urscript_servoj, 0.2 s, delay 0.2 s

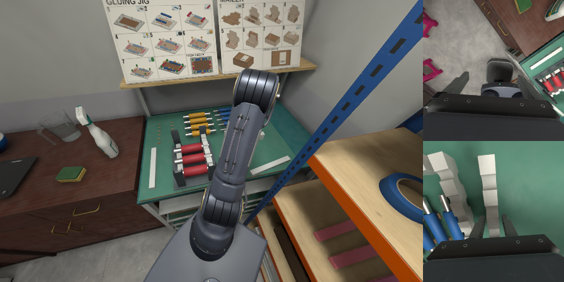R joints 69 14 -10 94 -2 53 59, 141 -631 47, 0 0 -100, -68 74 0, 38. L joints -27 25 0 48 -19 114 20, 458 145 391, 0 0 -100, 0 -100 0, 110. Torso joints 477. Base. Head -58 49. Camera 13 -68 638, 35 -56 -75, -85 -53 0
servoj([1.2071, 0.2454, -0.1822, 1.6340, -0.0301, 0.9178, 1.0355]) # right
rq_move(167) # right
servoj([-0.4732, 0.4450, -0.0065, 0.8454, -0.3388, 1.9928, 0.3495]) # left
rq_move(0) # left
set_torso([0.477])
set_base([0.000, 0.000, 0.0000])
set_head([-1.0107, 0.8536])

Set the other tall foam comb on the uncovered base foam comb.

servoj([1.2062, 0.2454, -0.1824, 1.6345, -0.0310, 0.9183, 1.0364]) # right
rq_move(223) # right
set_base([0.000, 0.000, 0.0003])
set_head([-1.0085, 0.8518])
